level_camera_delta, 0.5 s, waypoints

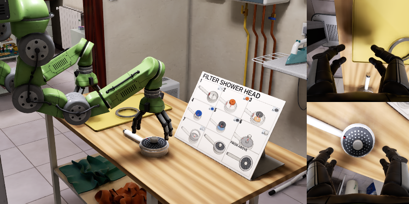R -7 713 1441, 0 100 0, 91 0 -42, 120, tips 18 -68 147, 18 68 147, -18 68 147, -18 -68 147. L -291 708 1713, 1 100 -1, 78 -1 63, 62, tips 19 39 147, 18 -39 146, -18 -39 147, -18 39 147. Base. Camera 806, 0 38 93, 100 0 0

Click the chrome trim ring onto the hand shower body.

R500500500500500500499t500500500i500500500m500500500r500500500 L483500512501500501501t500500500i500499501m500500500r500500500 B500500500
